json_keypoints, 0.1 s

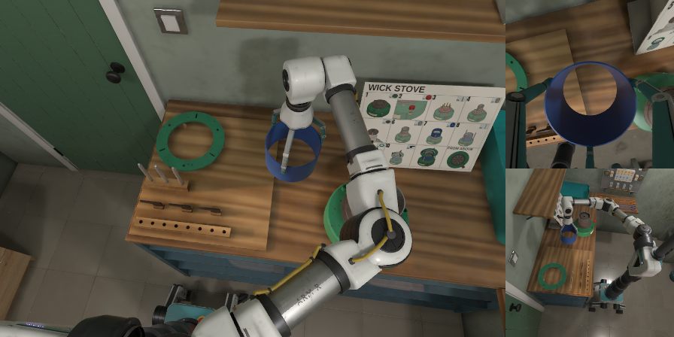R 595 -347 1079, 1 0 -100, -67 -74 0, 156, tips 0 -84 200, 72 43 200, -74 43 200. Base. Camera 109 -331 1893, 44 10 -89, 14 -99 -4
{"arm": {"points": [594.3, -346.7, 1198.9, 654.0, -281.1, 1079.3, 536.3, -412.2, 1078.4], "thumb": [0.0, -83.6, 200.1], "index": [72.4, 43.1, 199.8], "middle": [-73.7, 43.2, 199.8]}, "base": [0.0, 0.0, 0.000]}

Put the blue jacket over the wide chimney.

{"arm": {"points": [565.0, -397.4, 1247.3, 619.0, -337.5, 1127.3, 511.1, -457.4, 1127.3], "thumb": [0.0, -73.9, 202.4], "index": [55.6, 34.6, 202.8], "middle": [-56.9, 34.7, 202.9]}, "base": [0.0, -0.1, 0.000]}
